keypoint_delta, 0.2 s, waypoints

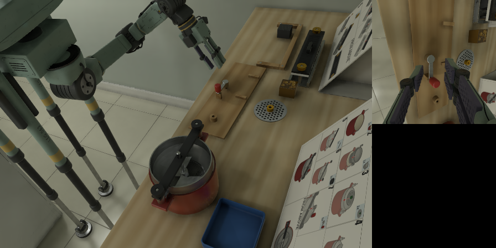R 1 612 874, 45 87 -21, 75 -50 -44, 37. Base. Camera 728, -11 71 69, 99 16 0

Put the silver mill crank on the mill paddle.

R529505482468508522474525517 B500500500
